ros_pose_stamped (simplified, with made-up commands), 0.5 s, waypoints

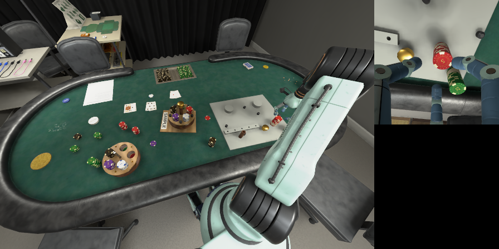R 222 -553 884, 0 0 -100, -53 -85 0, 53, tips 0 -34 147, 30 17 146, -30 17 146. Base. Camera 39 179 1477, 51 -25 -83, -44 -90 0
pose: {position: {x: 0.2220, y: -0.5530, z: 0.8839}, orientation: {x: -0.961, y: 0.276, z: 0.002, w: 0.000}}
gripper: {position: 0.0526}
thumb: {thumb_x: 0.0000, thumb_y: -0.0341, thumb_z: 0.1466}
index: {index_x: 0.0298, index_y: 0.0172, index_z: 0.1463}
middle: {middle_x: -0.0298, middle_y: 0.0173, middle_z: 0.1462}
base: {forward: 0.0000, left: 0.0000, turn_left: 0.000}

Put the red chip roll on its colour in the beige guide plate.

pose: {position: {x: 0.2203, y: -0.5646, z: 0.8782}, orientation: {x: -0.961, y: 0.275, z: 0.001, w: 0.000}}
gripper: {position: 0.0529}
index: {index_x: 0.0299, index_y: 0.0174, index_z: 0.1462}
middle: {middle_x: -0.0299, middle_y: 0.0176, middle_z: 0.1462}
base: {forward: 0.0001, left: -0.0001, turn_left: 0.000}
